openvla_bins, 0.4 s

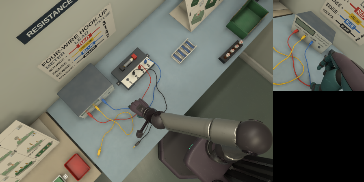R -4 110 1044, -4 24 97, -75 -65 13, 23, tips 15 20 124, 15 74 125, 6 43 74, -10 40 66, -21 39 59. Base. Camera 1160, 0 -22 -98

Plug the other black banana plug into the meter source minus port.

135 151 132 111 115 134 61 128 128 128 128 128 128 128 128 128 128 128 128 128 128 128 128 128 128
